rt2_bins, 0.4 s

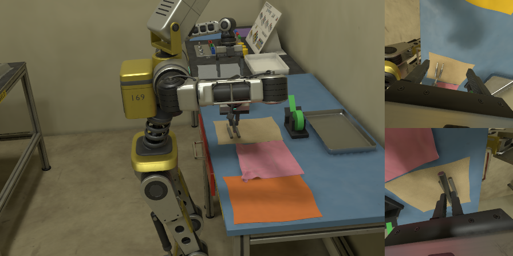R 280 78 956, 4 42 -91, -100 9 0, 13. L 310 346 1063, 0 -25 -97, 100 3 -1, 90. Base. Camera 41 -1479 1713, 4 90 -44, 100 -8 -6

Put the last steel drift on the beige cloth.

0 106 166 105 127 128 141 255 128 128 128 128 128 128 47 128 128 128
